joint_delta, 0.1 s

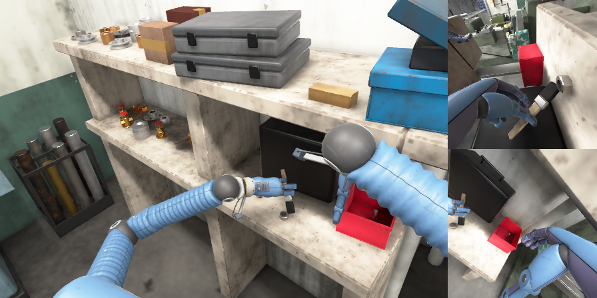R joints 128 34 -80 109 -94 97 -105, 632 -41 296, 0 0 -100, 100 0 0, 116, tips 15 -27 139, 23 111 142, 6 111 142, -11 111 137. L joints 57 54 -33 124 47 -49 -25, 774 246 84, 85 6 -52, -26 91 -32, 15, tips 16 -27 145, 24 -59 142, 6 -55 142, -9 -36 57. Torso joints 229. Camera 98 -236 816, 54 63 -55, 71 -70 -10

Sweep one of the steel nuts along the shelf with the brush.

L499503501500503502498485t501479499i497511496m499510495r500500500
